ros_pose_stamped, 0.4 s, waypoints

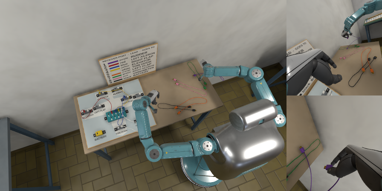R 637 -101 154, 7 -58 -81, 100 2 7, 4, tips 16 33 125, 16 59 126, 7 44 65. L 470 389 242, -4 -31 -95, -75 63 -17, 15, tips 15 -26 124, 15 -68 125, 7 -44 75. Base. Camera 25 622 1356, 41 -13 -90, -33 -94 -2
right_pose: {position: {x: 0.6371, y: -0.1012, z: 0.1540}, orientation: {x: 0.675, y: 0.672, z: -0.189, w: 0.239}}
right_gripper: {position: 0.0036}
right_thumb: {thumb_x: 0.0158, thumb_y: 0.0332, thumb_z: 0.1250}
right_index: {index_x: 0.0158, index_y: 0.0595, index_z: 0.1262}
right_middle: {middle_x: 0.0065, middle_y: 0.0441, middle_z: 0.0648}
left_pose: {position: {x: 0.4704, y: 0.3889, z: 0.2417}, orientation: {x: 0.406, y: -0.900, z: 0.133, w: 0.082}}
left_gripper: {position: 0.0151}
left_thumb: {thumb_x: 0.0152, thumb_y: -0.0258, thumb_z: 0.1242}
left_index: {index_x: 0.0154, index_y: -0.0680, index_z: 0.1252}
left_middle: {middle_x: 0.0066, middle_y: -0.0437, middle_z: 0.0747}
base: {forward: 0.0000, left: 0.0000, turn_left: 0.000}

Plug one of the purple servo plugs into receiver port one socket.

right_pose: {position: {x: 0.6371, y: -0.1013, z: 0.1539}, orientation: {x: 0.674, y: 0.673, z: -0.188, w: 0.240}}
right_gripper: {position: 0.0000}
right_thumb: {thumb_x: 0.0159, thumb_y: 0.0426, thumb_z: 0.1226}
right_index: {index_x: 0.0172, index_y: 0.0493, index_z: 0.1232}
right_middle: {middle_x: 0.0065, middle_y: 0.0441, middle_z: 0.0650}
left_gripper: {position: 0.0154}
left_thumb: {thumb_x: 0.0152, thumb_y: -0.0255, thumb_z: 0.1242}
left_index: {index_x: 0.0146, index_y: -0.0678, index_z: 0.1252}
left_middle: {middle_x: 0.0066, middle_y: -0.0437, middle_z: 0.0748}
base: {forward: -0.0012, left: 0.0157, turn_left: 0.000}
